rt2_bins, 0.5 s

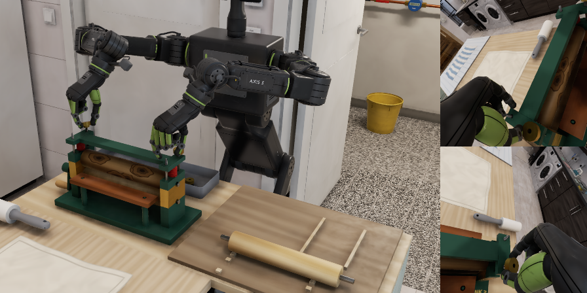R 587 -185 1085, 0 1 -100, 90 -43 0, 10, tips 16 29 124, 15 63 125, 7 45 63, -10 43 56, -22 42 51. L 624 104 1079, 0 0 -100, -79 61 0, 15, tips 12 -28 123, 15 -74 125, 6 -43 74, -10 -40 66, -22 -39 59. Base. Camera 1625 722 1648, -82 -39 -42, -45 90 3

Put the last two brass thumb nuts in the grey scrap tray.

0 127 129 128 128 128 128 255 127 129 128 128 128 128 128 128 128 128 128 128 128 128 128 108 130 128 128 128 128 188 129 130 128 128 128 128 128 128 128 128 128 128 128 128 128 128 128 128
